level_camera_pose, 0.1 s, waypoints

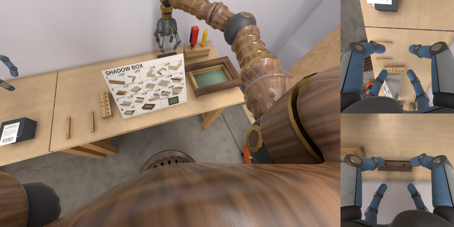R -20 610 805, -1 100 3, -89 -2 45, 94, tips 0 -57 179, 57 0 179, 0 57 179, -57 0 179. L -686 419 332, 0 100 0, -89 0 45, 86, tips 0 53 179, 53 0 178, 0 -53 179, -53 0 179. Base. Camera 743, 0 91 42, 100 0 0
R495652451499600503411498545094t500500500i500500500m500500500r500500500 L329605333500600500411500545086t500500500i500500500m500500500r500500500 B500500500

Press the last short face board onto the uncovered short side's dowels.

R488663458499600505412497548095 L329605333501600500411501545087
